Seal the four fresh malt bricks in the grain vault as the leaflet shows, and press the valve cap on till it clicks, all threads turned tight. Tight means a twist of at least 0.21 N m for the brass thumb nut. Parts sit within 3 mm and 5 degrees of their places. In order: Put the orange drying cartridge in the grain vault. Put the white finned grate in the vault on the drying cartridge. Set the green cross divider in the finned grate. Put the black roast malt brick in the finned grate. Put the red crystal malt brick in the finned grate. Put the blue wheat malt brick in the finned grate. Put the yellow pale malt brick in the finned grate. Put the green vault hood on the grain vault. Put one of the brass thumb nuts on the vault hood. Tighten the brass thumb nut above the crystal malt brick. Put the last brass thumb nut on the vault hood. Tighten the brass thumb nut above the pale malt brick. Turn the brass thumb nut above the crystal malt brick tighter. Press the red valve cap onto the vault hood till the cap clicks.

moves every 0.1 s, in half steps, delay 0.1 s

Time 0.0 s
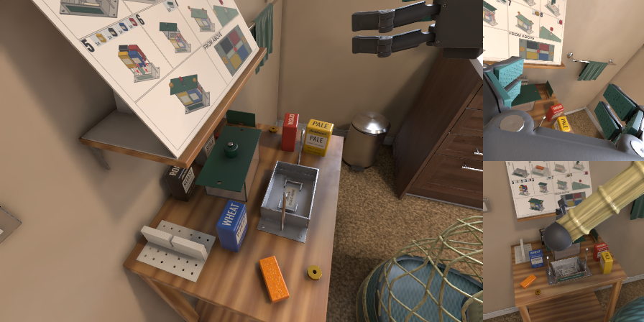C546 R550528348444523580580490559112e639444381

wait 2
R498502498
R494506496500498498500
R489512493498494494500
R487516491497494492500e483514517
R483520489497492492500e475518520
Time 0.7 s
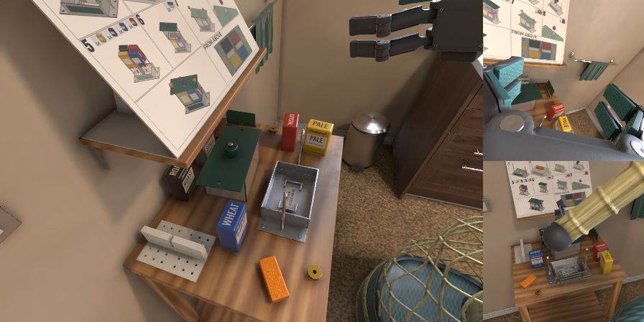C546 R549529347444524579579489560112e638445381

R479524487495490492500e473520522
R477528483495488490500e471522522
R475532480495486488500e468528524
R472536478495486486500e464532528
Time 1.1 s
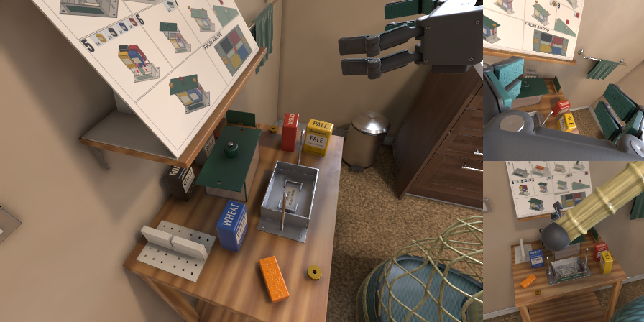C546 R544535344440531574574485566112e632449386

R468538476495484486500e460536531
R468542474493482486500e458540533
R468544470493480484500e458544535
R468544468493478484500e456550537
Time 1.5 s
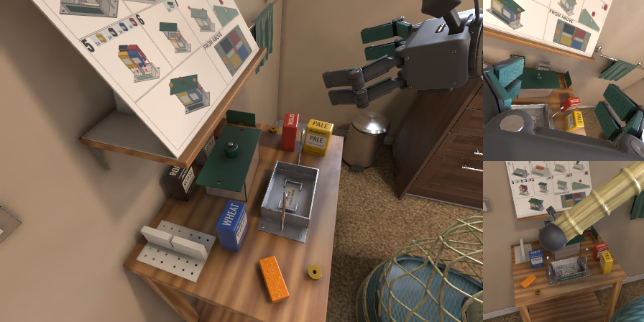C546 R538543339436540565564481575112e624457392

R466546468491478487500e454554537
R466548466491478487500e454558537
R468548464491476487500e454562537
R467548462491476487500e456566539
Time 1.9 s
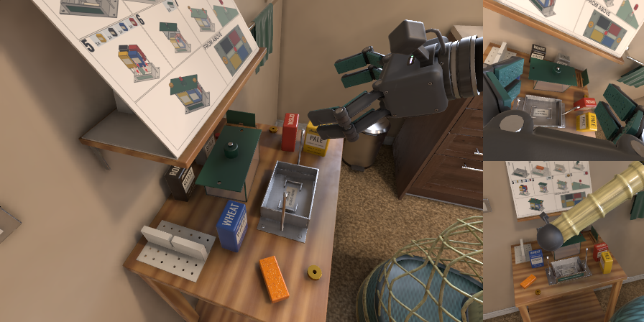C546 R530553332432551552549479585112e614468399

R467548462491476487500e456570537
R469548462491474489500e458574537
R470546464491474491500e460576537
R472546464491476491500e462578533
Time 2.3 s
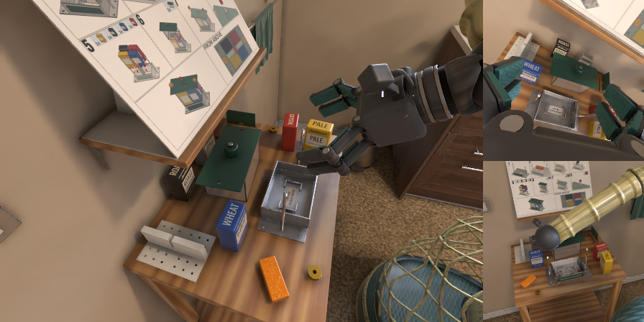C546 R523564324430561536531480593112e604483407

R472544464491476493500e466580532
R474542464489476493500e470580532
R476540468490476495500e472582532
R476538470492478497500e474580526
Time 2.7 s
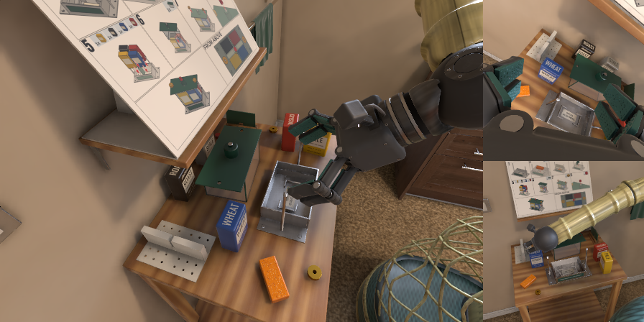C546 R517574316429568520513485598112e596500413

R478538471492480497500e477578524
R478534473492480497500e481576523
R480530475492482499500e485574523
R483530479492484501500e487570519
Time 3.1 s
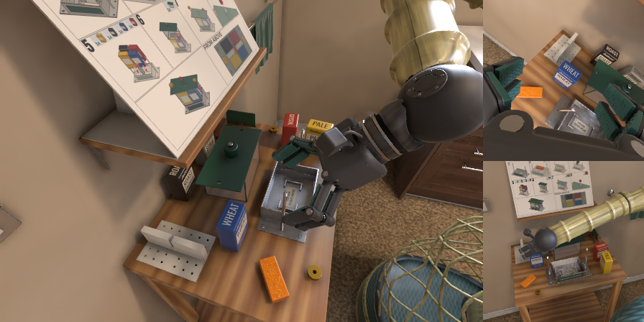C546 R512582309430571505498490600112e591517418

R483528481492484501500e489568515
R485526483494486500500e491562513
R487526485494488500500e493558511
R489522487494488502500e495554508
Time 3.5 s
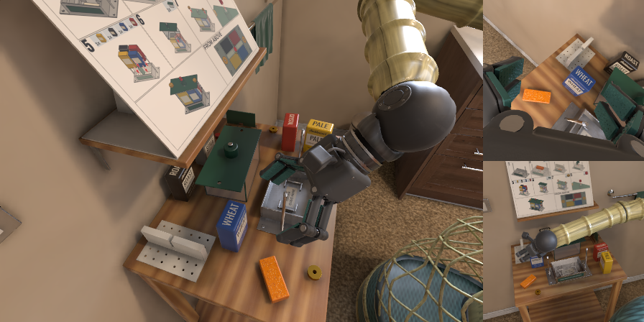C546 R508588305430571494486495599112e589531421

R489518489496490502500e497546508
R491516491496492500500e499538508
R491514493496494500500e498534506
R494510494498496502500e498528504
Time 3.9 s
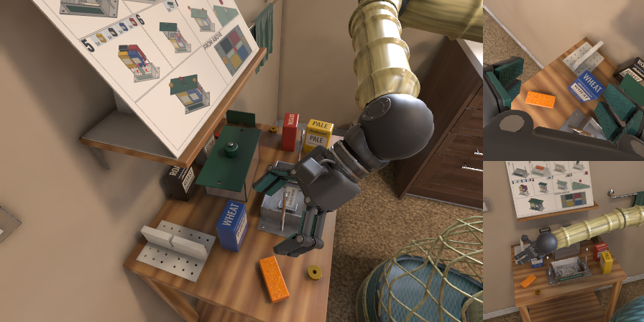C546 R506593303431571486479499598112e588541423

R496508496498496502500e500518504
Re500514502
R500502498
hold
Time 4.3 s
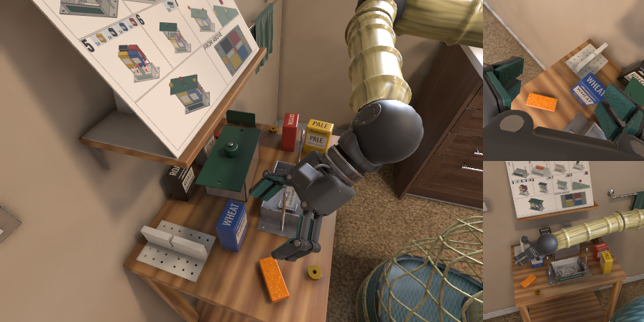C546 R505595302431570483476500597112e588545424

hold
hold
R502514496
R501532490
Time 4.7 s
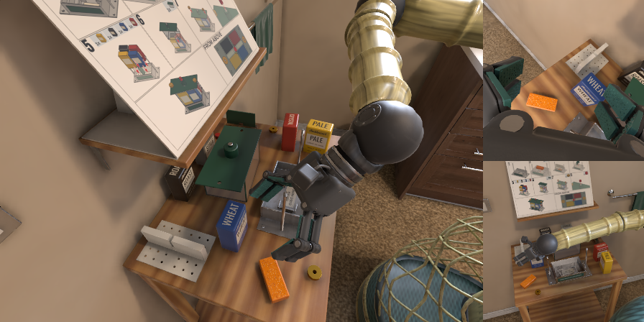C546 R505595301430570483476500597112e588546423

R503556482
R505574478502500498500
R509588479
R511590483
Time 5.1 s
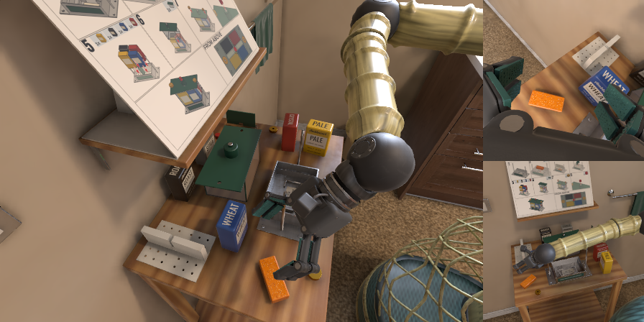C546 R506608298431571484476499597112e585552420

R511584487
R509570491
R508552495e502544500
R506536498e502534500
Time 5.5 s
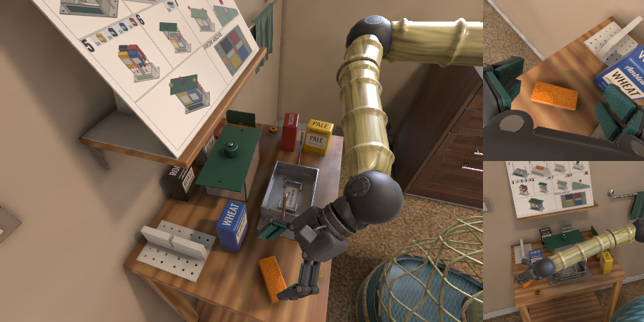C546 R508625295431571484476499597112e584562418

R502518500e500512498
hold
hold
hold
